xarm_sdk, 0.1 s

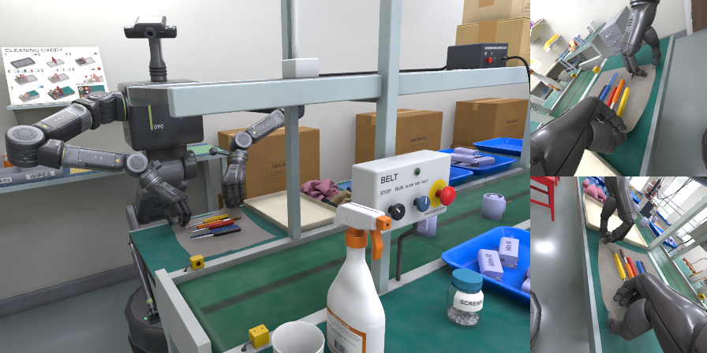R 377 -89 16, 2 3 -100, 64 77 3, 31, tips 15 20 125, 21 68 125, 4 66 126, -12 68 122, -27 69 109. L 387 96 35, 2 -2 -100, -71 70 -3, 0, tips 15 -39 124, 21 -53 126, 4 -51 125, -13 -47 121, -27 -49 109. Base. Camera 1483 -398 461, -83 48 -27, 51 86 -5
right.set_servo_cartesian([377.5, -88.7, 15.7, 178.2, -0.3, 140.5])
right.set_gripper_position(279)
right.move_thumb(14.6, 20.5, 124.6)
right.move_index(21.1, 67.7, 125.5)
right.move_middle(4.2, 66.2, 125.8)
right.move_ring(-12.5, 68.1, 121.6)
right.move_little(-27.4, 69.3, 108.9)
left.set_servo_cartesian([386.6, 96.4, 34.9, -178.1, 0.1, -134.6])
left.set_gripper_position(0)
left.move_thumb(15.1, -39.0, 124.3)
left.move_index(21.2, -53.4, 126.0)
left.move_middle(3.7, -51.3, 125.3)
left.move_ring(-12.6, -47.4, 121.2)
left.move_little(-27.3, -49.0, 109.2)
base.move(0.0, 0.0, 0.0)

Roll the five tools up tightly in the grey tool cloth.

right.set_servo_cartesian([378.0, -88.6, 13.5, 178.0, -0.3, 140.5])
right.set_gripper_position(184)
right.move_thumb(14.6, 26.8, 124.6)
right.move_index(21.1, 62.7, 125.5)
right.move_middle(4.2, 60.1, 125.8)
right.move_ring(-12.5, 63.1, 121.6)
right.move_little(-27.4, 64.3, 108.9)
left.set_servo_cartesian([386.8, 96.6, 35.0, -178.1, 0.1, -134.6])
left.move_thumb(15.3, -40.3, 123.8)
left.move_index(21.1, -51.9, 125.6)
left.move_middle(3.7, -51.3, 125.2)
left.move_ring(-12.6, -47.3, 121.2)
left.move_little(-27.2, -48.9, 109.2)
base.move(0.0, -0.1, 0.0)
